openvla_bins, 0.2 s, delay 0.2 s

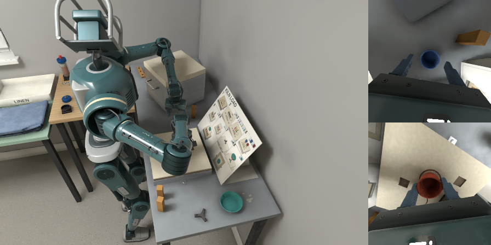R -14 146 1225, 0 73 69, -60 55 -58, 57. L -42 -43 1443, 3 57 82, 99 8 -9, 78. Base. Camera 1038, 0 -73 -69

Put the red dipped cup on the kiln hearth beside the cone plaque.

128 127 128 129 128 128 118 128 128 128 128 128 128 181 128 128 128
